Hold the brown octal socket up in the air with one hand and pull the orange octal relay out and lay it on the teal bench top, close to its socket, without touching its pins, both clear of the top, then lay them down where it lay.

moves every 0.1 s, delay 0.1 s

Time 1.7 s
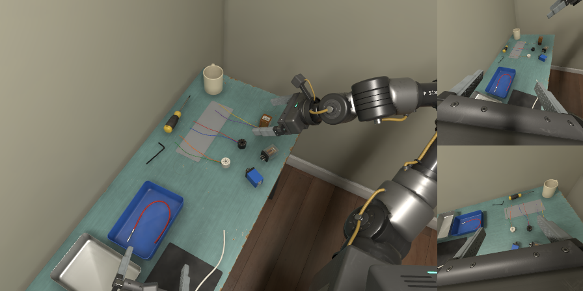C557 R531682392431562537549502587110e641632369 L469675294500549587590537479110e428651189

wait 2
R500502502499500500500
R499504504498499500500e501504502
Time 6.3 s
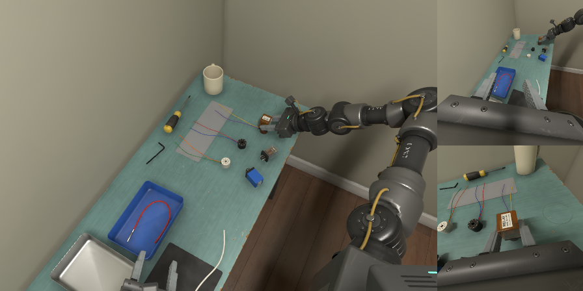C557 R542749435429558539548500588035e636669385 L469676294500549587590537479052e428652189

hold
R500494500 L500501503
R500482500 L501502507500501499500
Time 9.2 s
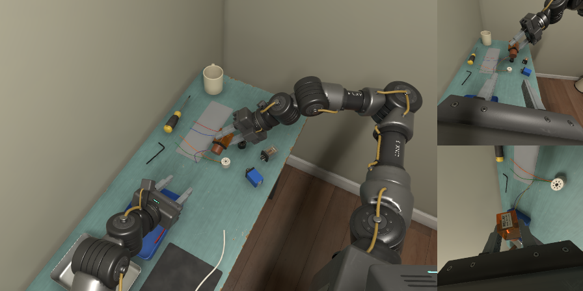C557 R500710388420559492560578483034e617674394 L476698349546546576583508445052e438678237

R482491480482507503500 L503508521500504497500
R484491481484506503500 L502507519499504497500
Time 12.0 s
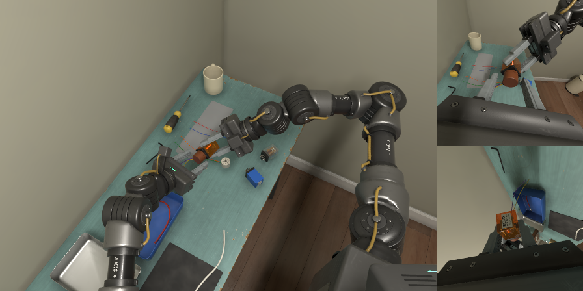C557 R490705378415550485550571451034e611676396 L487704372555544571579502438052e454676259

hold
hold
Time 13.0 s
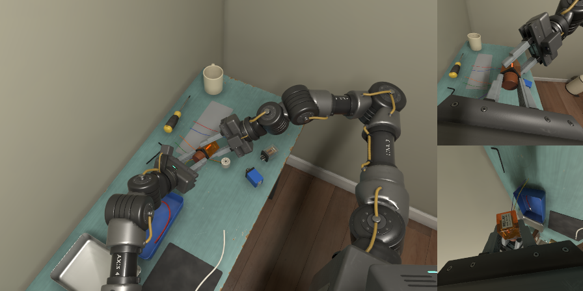C557 R490705378415550485550571451034e611676396 L487704372555544571579502439031e454676259

L500500500
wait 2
R502500502
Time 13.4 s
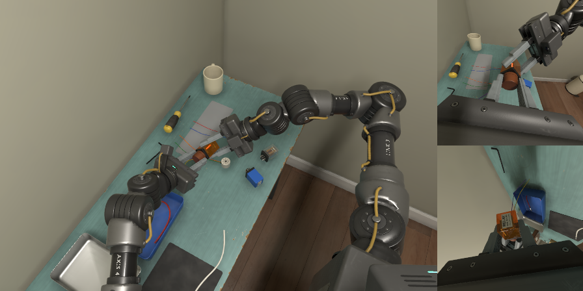C557 R490705378415550485550571451034e611676396 L487704372555544571579502439031e454676259

R505500506
R507500509
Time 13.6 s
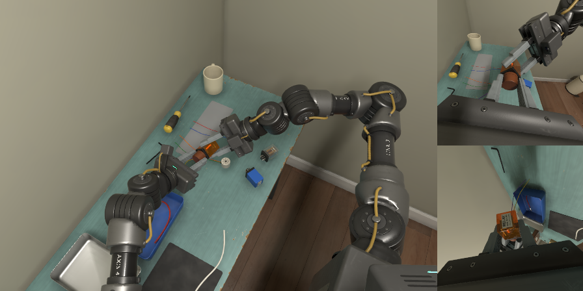C557 R491706379415550485551572452034e612676396 L487704372555544571579502439031e454676259

R509501511
R510501514
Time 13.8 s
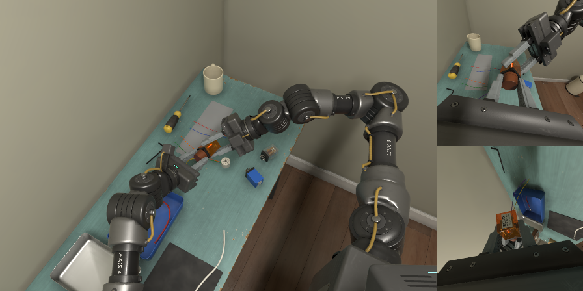C557 R491706379415549484551572452034e613676396 L488704373555543572579502439031e455677260

R511502516
R513502519
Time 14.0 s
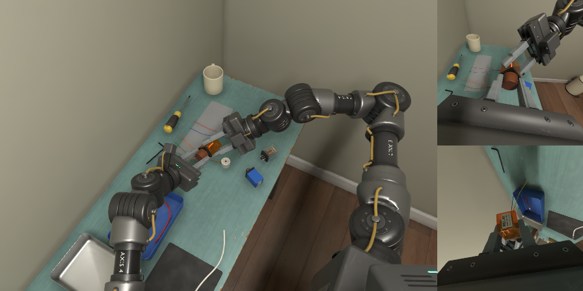C557 R492706380415549482551572452034e614675395 L489704374555543572579502439031e456677260

R515502522
R516503525
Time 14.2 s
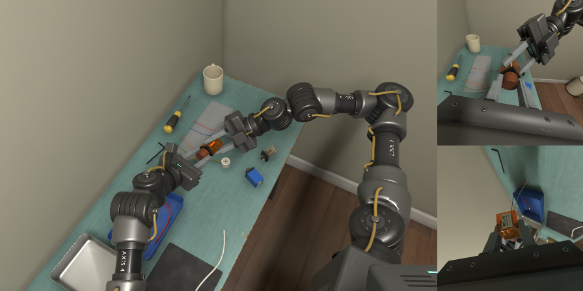C557 R495706384415550484551572452034e617675394 L489704374555543572579502439031e455677260

R513500517
R506501508
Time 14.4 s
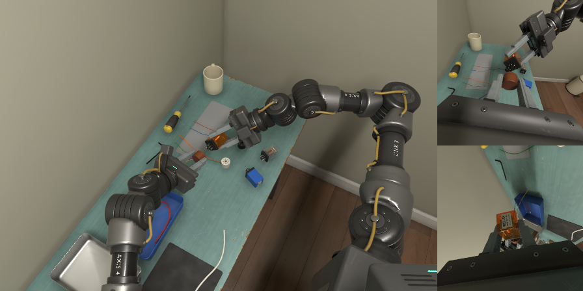C557 R498706388415550485550572451034e620673393 L487704372555544571579502439031e454676259

hold
hold
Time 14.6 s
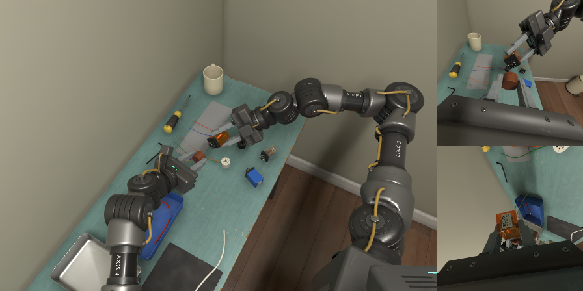C557 R498707389415550485550572451034e620673393 L487704372555544571579502439031e454676259

hold
hold
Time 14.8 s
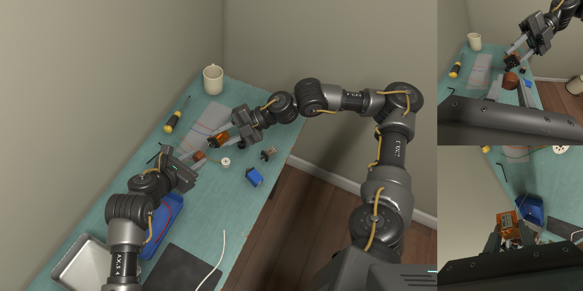C557 R498707389415550485550571451034e620673393 L487704372555544571579502439031e454676259

hold
R500499499
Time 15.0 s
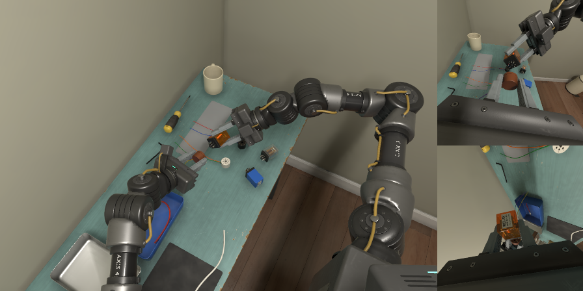C557 R498707388415550485550571451034e620673393 L487704372555544571579502439031e454676259

R500499499
hold
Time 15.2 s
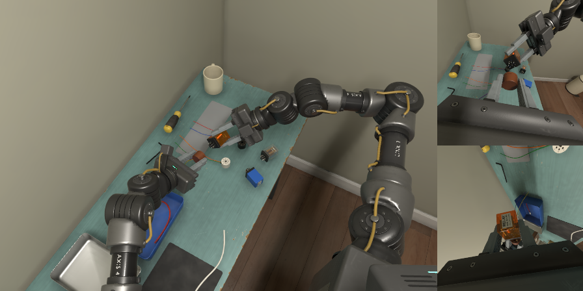C557 R498707388415550485550571451034e620673393 L487704372555544571579502439031e454676259

hold
hold
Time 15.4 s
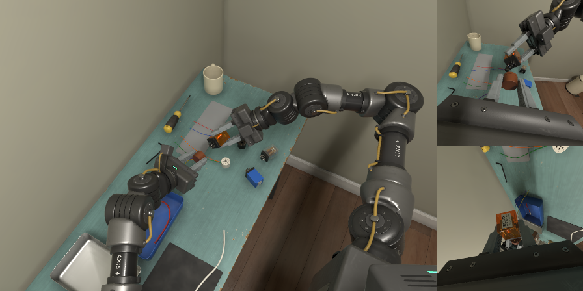C557 R498707388415550485550571451034e620673393 L487704372555544571579502439031e454676259

hold
R505503507498503498500
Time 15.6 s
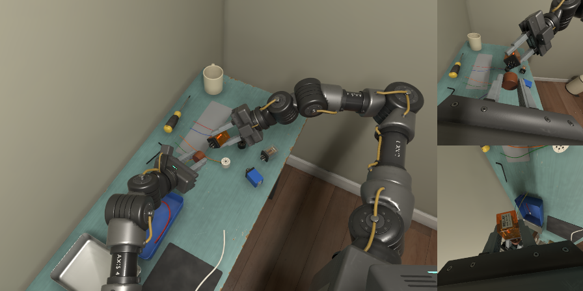C557 R498707388415550485550571451034e620673393 L487704372555544571579502439031e454676259

R510507516495506497500
R516512525493508495500
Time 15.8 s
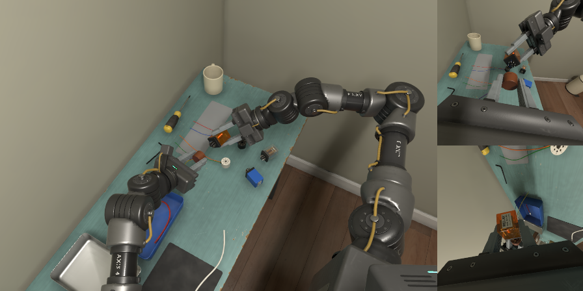C557 R500708391415551487550569447034e622673392 L487704372555544571579502439031e454676259

R520515531491510494500
R522517535490512492500
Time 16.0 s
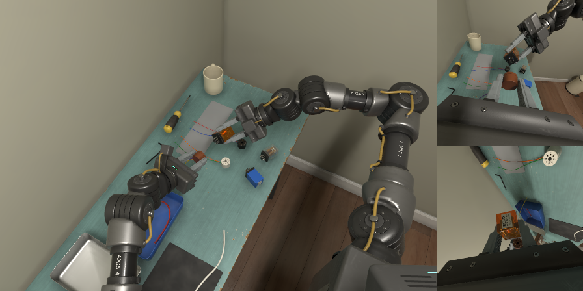C557 R504711397417554489549563440034e624672391 L487704372555544571579502439031e454676259

R523518538489513492500
R524519538489514492500
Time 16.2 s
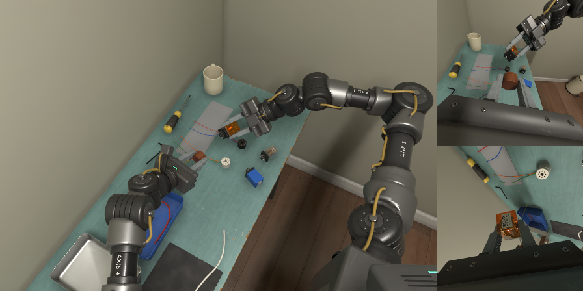C557 R509715405419558492546555431034e625671391 L487704372555544571579502439031e454676259

R525519538489514491500
R525519539489514491500
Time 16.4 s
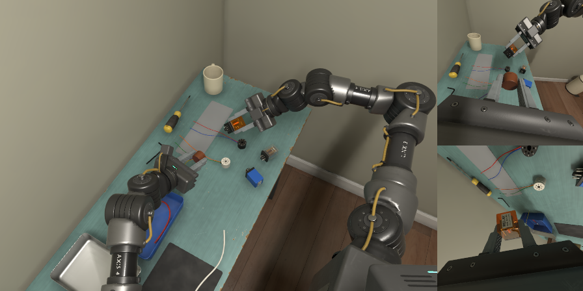C557 R514719412421562495542547422034e626670390 L487704372555544571579502439031e454676259

R525519539489513492500
R525519539489514492500
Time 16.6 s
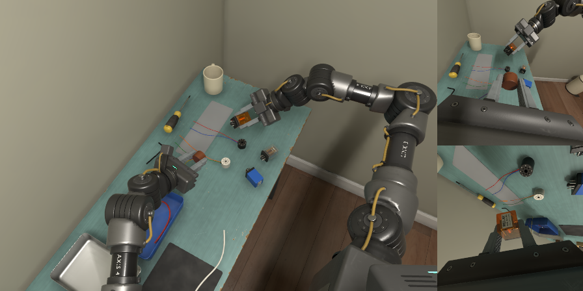C557 R519723420425566497537538415034e626671390 L487704372555544571579502439031e454676259

R525519538489514491500
R524519538488514491500
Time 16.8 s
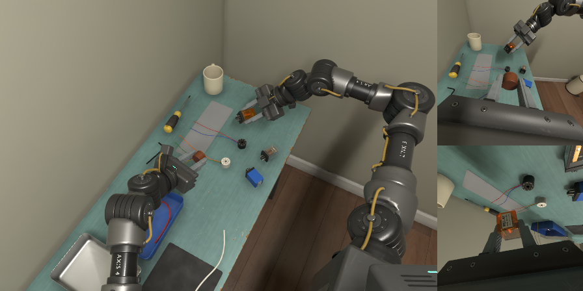C557 R525727428428570499530529409034e625671391 L487704372555544571579502439031e454676259

R524519537489513492500
R525519538489513492500
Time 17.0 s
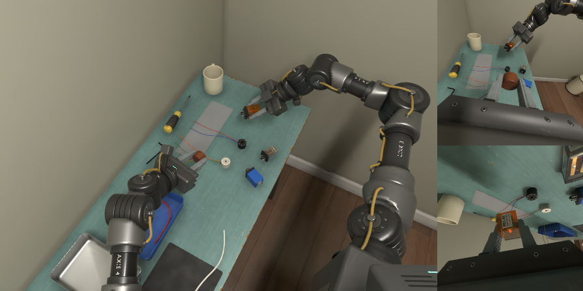C557 R530731436432573499523520405034e622673392 L487704372555544571579502439031e454676259

R525521538489514491500
R523526536489513491500e469510510
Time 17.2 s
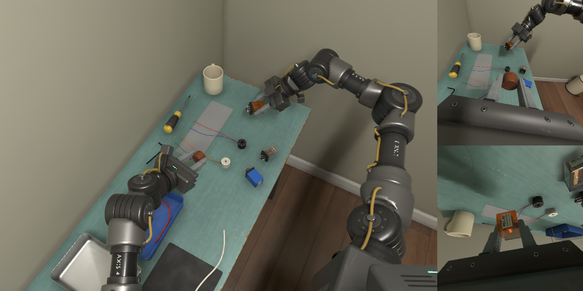C557 R535735443436577499515511402034e618675394 L487704372554544571579502439031e454676259

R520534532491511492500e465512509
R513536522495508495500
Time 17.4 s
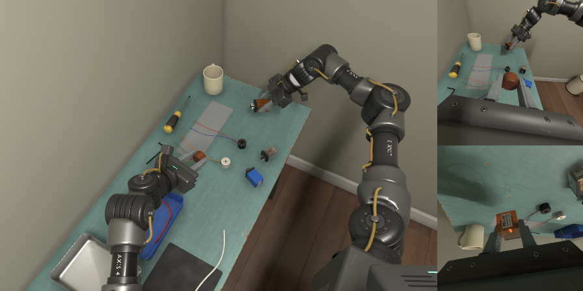C557 R540741450440580498507503400034e611678396 L487704372554544571579502439031e454677259

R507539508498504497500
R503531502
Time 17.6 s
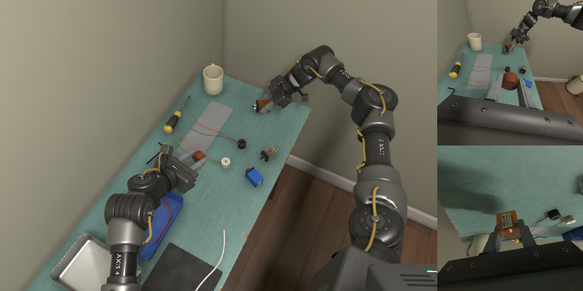C557 R541749452442581498504500400034e607681397 L487704372555544571579502439031e454676259

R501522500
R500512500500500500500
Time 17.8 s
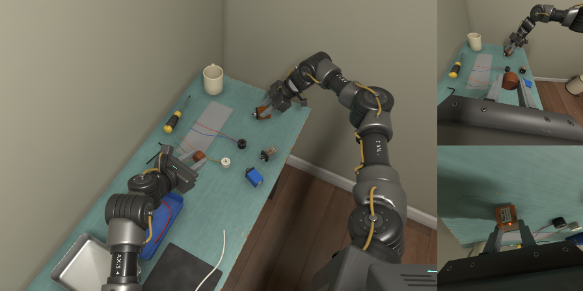C557 R542754452442581498503500400034e607682397 L487704372555544571579502439031e454676259

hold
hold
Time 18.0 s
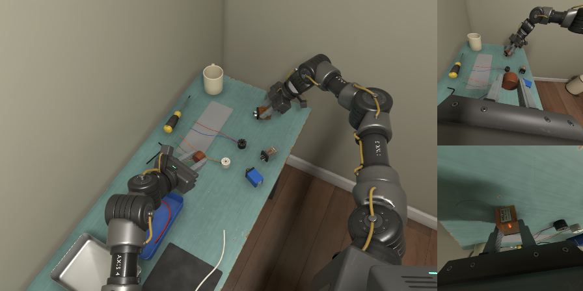C557 R542754452441581498503500400034e606683397 L487704372555544571579502439031e454676259

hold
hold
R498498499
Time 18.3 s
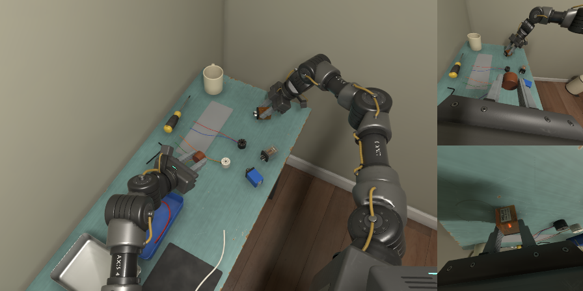C557 R541754452441581498503500400034e606683397 L487704372555544571579502439031e454676259

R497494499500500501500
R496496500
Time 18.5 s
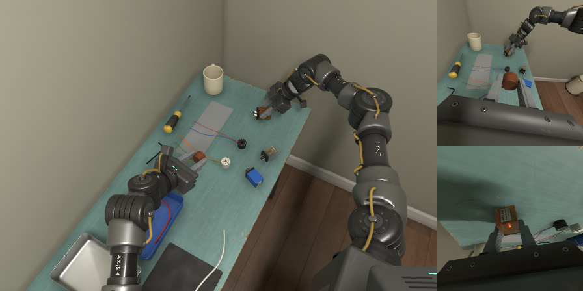C557 R541754452442581498503500400034e607682397 L487704372555544571579502439031e454676259

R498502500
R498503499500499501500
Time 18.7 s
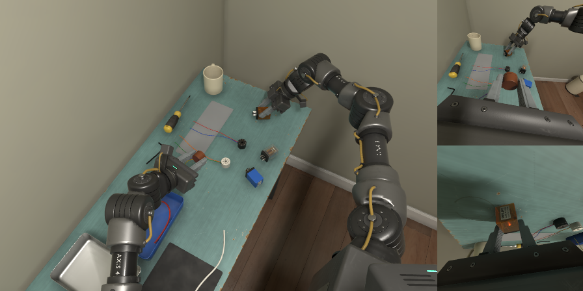C557 R540754452441581498503500400034e606683397 L487704372555544571579502439031e454676259

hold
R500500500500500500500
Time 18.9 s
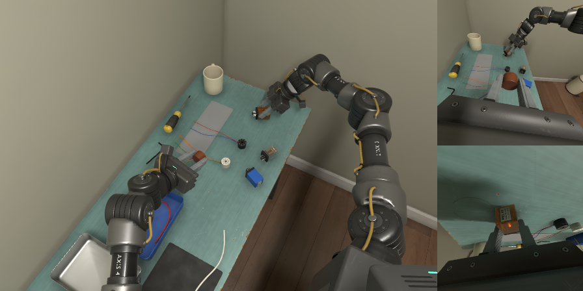C557 R540754452440580498504500400034e606683397 L487704372555544571579502439031e454676259

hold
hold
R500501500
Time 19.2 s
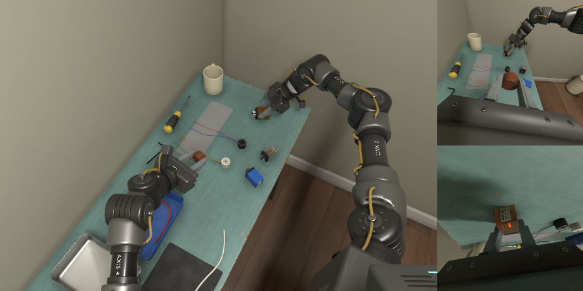C557 R540754452440580498504500400034e606683397 L487704372555544571579502439031e454676259

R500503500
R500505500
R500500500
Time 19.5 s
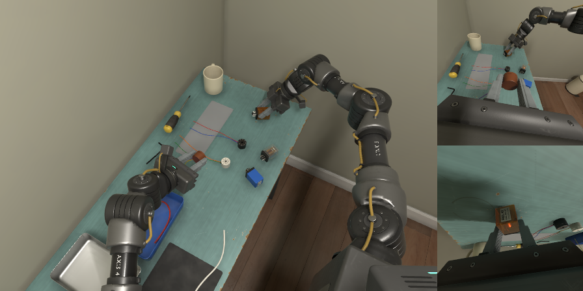C557 R540754452440580498504500400034e606683397 L487704372555544571579502439031e454676259

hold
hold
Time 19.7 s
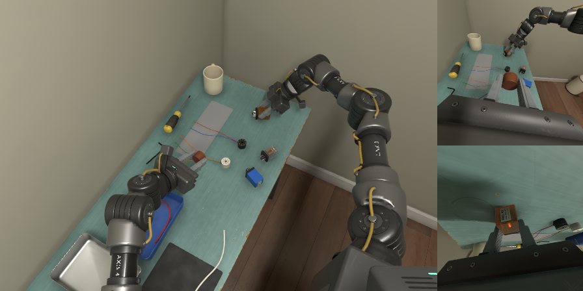C557 R540754452440580498504500400034e606683397 L487704372555544571579502439031e454676259

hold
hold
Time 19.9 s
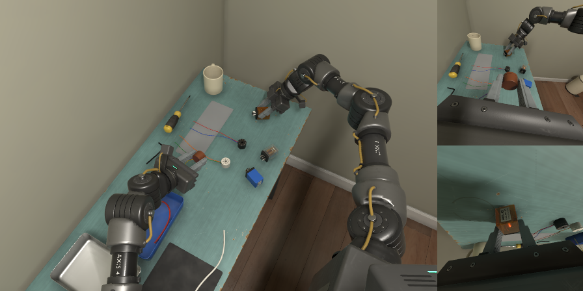C557 R540754452440580498504500400034e606683397 L487704372555544571579502439031e454676259

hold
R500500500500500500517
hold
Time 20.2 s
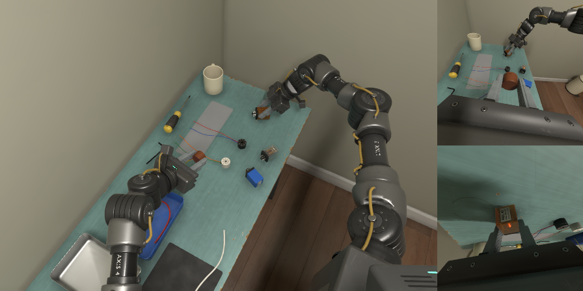C557 R540754452440580498504500400034e606683397 L487704372555544571579502439031e454676259

hold
hold
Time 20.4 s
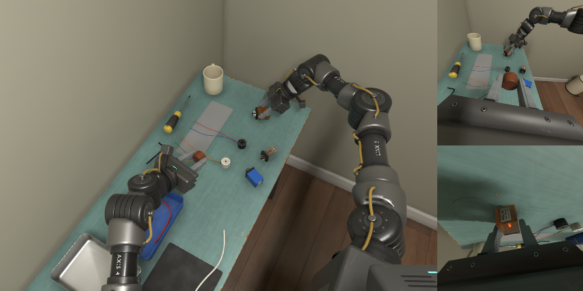C557 R540754452440580498504500400051e606683397 L487704372555544571579502439031e454676259

hold
hold
R501497500
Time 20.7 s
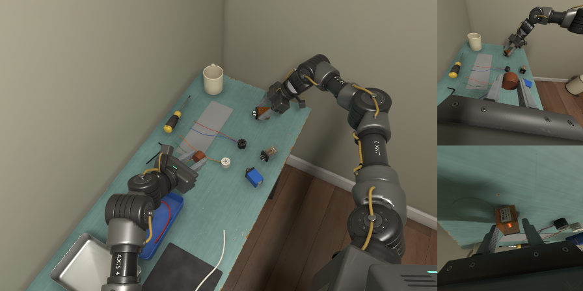C557 R540754452440580498504500400051e606683397 L487704372555544571579502439031e454676259

R507490500
R513481499501500500500
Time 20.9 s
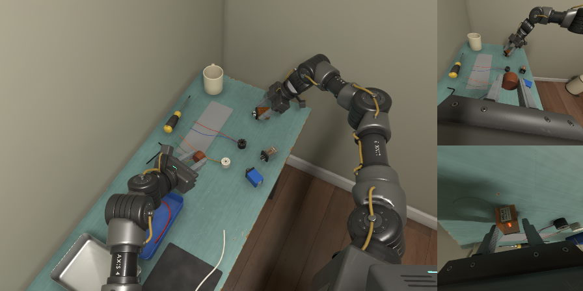C557 R541753453440580498504500400051e607682397 L487704372555544571579502439031e454676259

R514473494504498502500
R508469488508496505500
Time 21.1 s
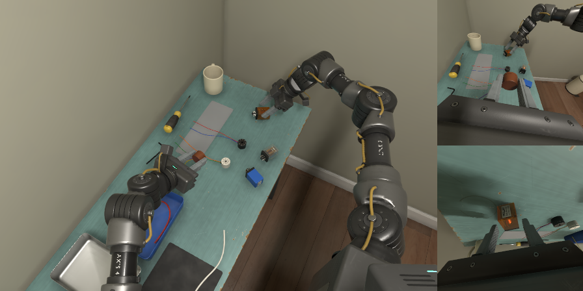C557 R544748452440580499504502400051e612679396 L487704372555544571579502439031e454676259

R499473481512495507500
R489479476514494509500
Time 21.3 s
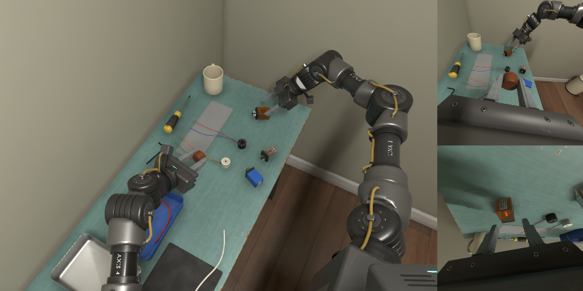C557 R544742449437577504507511401051e621675393 L487704372555544571579502439031e454676259

R484483473515493510500
R482485473516493510500
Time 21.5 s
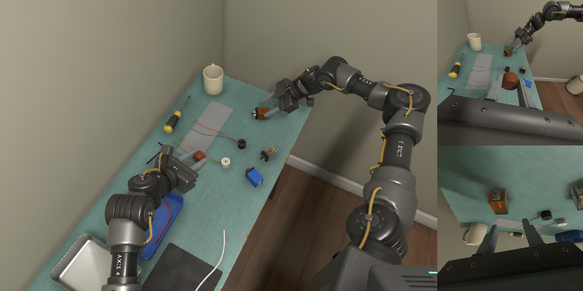C557 R541739443432572509511522403051e628670389 L487704372555544571579502439031e454676259

R482485473515493510500
R483485473515493510500
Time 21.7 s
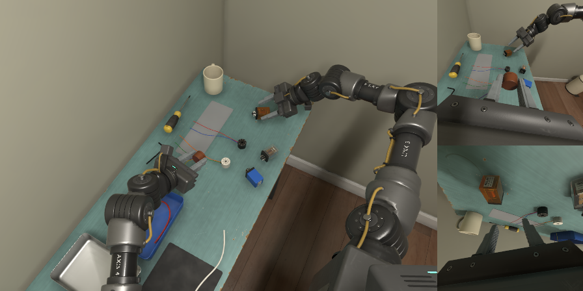C557 R537736438427567513514533407051e632667387 L487704372555544571579502439031e454676259

R483485473515493510500
R483485473516493510500
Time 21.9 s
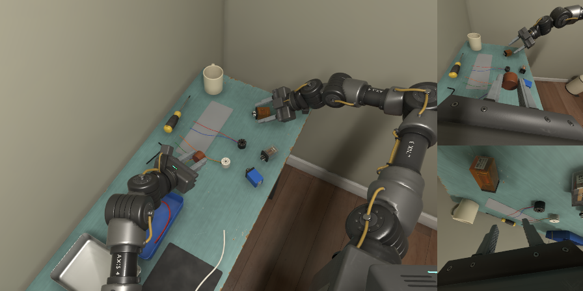C557 R534733433422560516516544412051e634665385 L487704372555544571579502439031e454676259

R483485473516493510500
R484485473516493510500
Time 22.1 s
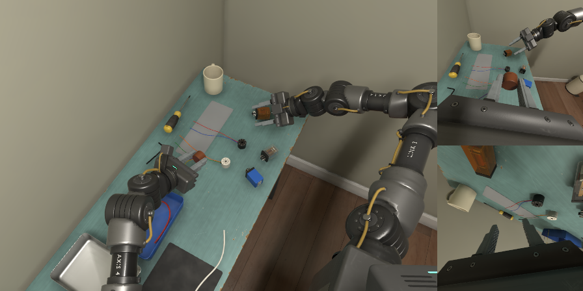C557 R530730427417553519517555418051e636664384 L487704372555544571579502439031e454676259

R484485473515493510500
R484484473515493510500
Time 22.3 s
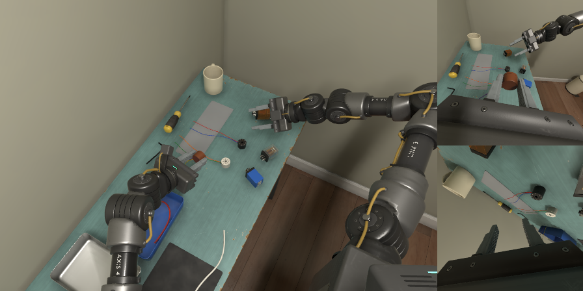C557 R527727422413545520517565426051e637664383 L487704372555544571579502439031e454676259

R483484473515493510500
R483485473515493510500
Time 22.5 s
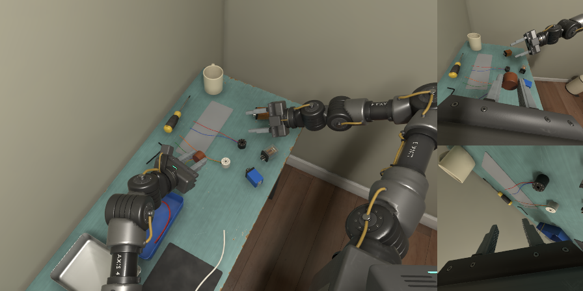C557 R523723417410537521515573434051e637664383 L487704372555544571579502439031e454676259

R483485472516493510500
R484485472516494510500
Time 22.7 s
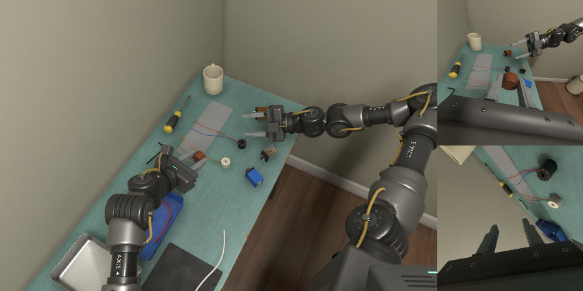C557 R520721411406529520513581443051e636665384 L487704372555544571579502439031e454676259

R484484472515494509500
R484484471515493509500
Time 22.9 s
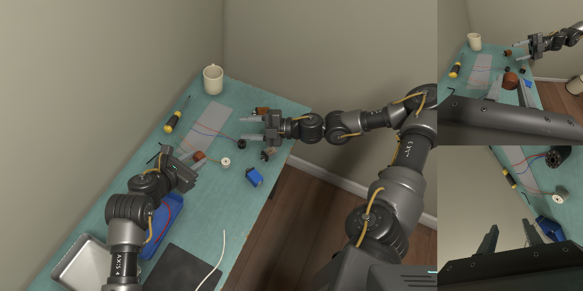C557 R517718406404521519510588453051e635667385 L487704372555544571579502439031e454676259

R484484471516493510500
R485485471516493510500
